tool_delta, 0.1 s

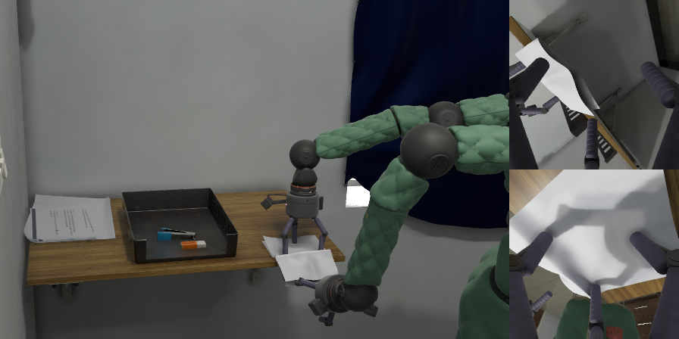R 147 733 1653, 1 99 -10, -23 10 97, 94. L 184 781 1505, -22 47 86, 12 88 -45, 102. Camera 1591, 1 30 95, 100 -4 0

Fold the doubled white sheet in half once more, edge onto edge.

R499499502501500500508 L500500500
